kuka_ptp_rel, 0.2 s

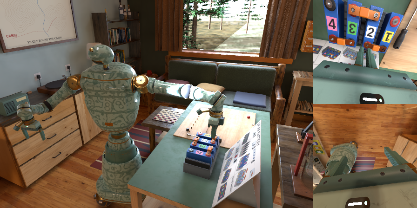R joints 14 52 5 115 164 164 124, 375 -430 48, -9 0 -100, 0 -100 0, 110. L joints 57 83 -32 61 123 -128 93, 382 700 176, 0 0 -100, -96 29 0, 9. Torso joints 306. Base. Camera 1379 576 802, -90 -17 -41, -17 98 -2

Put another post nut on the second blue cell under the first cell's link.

R: PTP_REL {A1 -0.12, A2 -0.01, A3 0.14, A4 0.03, A5 0.03, A6 -0.03, A7 -0.03}
L: PTP_REL {A1 -4.02, A2 2.96, A3 -0.60, A4 2.04, A5 1.15, A6 5.26, A7 -2.00}
L: GRIP(0.3)
